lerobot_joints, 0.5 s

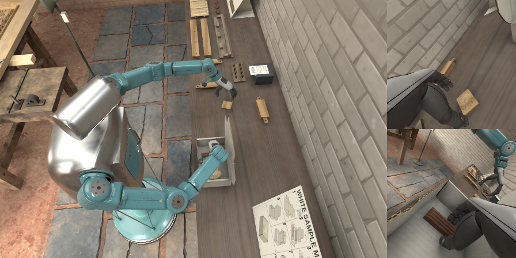R joints 60 4 -60 60 73 -65 -48, 509 51 859, 0 0 -100, 4 100 0, 40, tips 15 20 124, 21 74 126, 4 74 125. L joints 62 46 -48 61 74 -56 -20, 625 386 925, 0 0 -100, -92 38 0, 74, tips 15 -2 125, 21 -91 126, 4 -91 125. Torso joints 336. Base. Camera 419 -565 2058, 0 55 -83, 99 -9 -6
{"right_j1.pos": 59.6, "right_j2.pos": 4.2, "right_j3.pos": -59.9, "right_j4.pos": 60.1, "right_j5.pos": 72.6, "right_j6.pos": -64.6, "right_j7.pos": -48.3, "right_grip.pos": 41, "right_thumb_x.pos": 15.0, "right_thumb_y.pos": 19.6, "right_thumb_z.pos": 124.2, "right_index_x.pos": 21.4, "right_index_y.pos": 74.3, "right_index_z.pos": 125.6, "right_middle_x.pos": 3.9, "right_middle_y.pos": 74.2, "right_middle_z.pos": 125.0, "left_j1.pos": 61.7, "left_j2.pos": 45.9, "left_j3.pos": -47.9, "left_j4.pos": 60.7, "left_j5.pos": 74.2, "left_j6.pos": -56.3, "left_j7.pos": -20.2, "left_grip.pos": 77, "left_thumb_x.pos": 15.4, "left_thumb_y.pos": -2.4, "left_thumb_z.pos": 124.6, "left_index_x.pos": 21.2, "left_index_y.pos": -91.3, "left_index_z.pos": 125.7, "left_middle_x.pos": 4.0, "left_middle_y.pos": -91.4, "left_middle_z.pos": 125.5, "t1.pos": 336.3, "forward.pos": 0.0, "left.pos": 0.0, "turn_left.pos": 0.0}

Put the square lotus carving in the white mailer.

{"right_j1.pos": 59.6, "right_j2.pos": 4.3, "right_j3.pos": -59.9, "right_j4.pos": 60.3, "right_j5.pos": 72.6, "right_j6.pos": -64.6, "right_j7.pos": -48.2, "right_grip.pos": 41, "right_thumb_x.pos": 15.1, "right_thumb_y.pos": 19.5, "right_thumb_z.pos": 124.2, "right_index_x.pos": 21.4, "right_index_y.pos": 75.0, "right_index_z.pos": 125.5, "right_middle_x.pos": 3.7, "right_middle_y.pos": 74.3, "right_middle_z.pos": 125.1, "left_j1.pos": 60.6, "left_j2.pos": 38.2, "left_j3.pos": -49.8, "left_j4.pos": 46.6, "left_j5.pos": 76.8, "left_j6.pos": -48.7, "left_j7.pos": -29.3, "left_grip.pos": 77, "left_thumb_x.pos": 15.5, "left_thumb_y.pos": -2.1, "left_thumb_z.pos": 124.6, "left_index_x.pos": 21.2, "left_index_y.pos": -91.5, "left_index_z.pos": 125.7, "left_middle_x.pos": 4.0, "left_middle_y.pos": -91.6, "left_middle_z.pos": 125.5, "t1.pos": 335.7, "forward.pos": 0.0, "left.pos": 0.0, "turn_left.pos": 0.0}
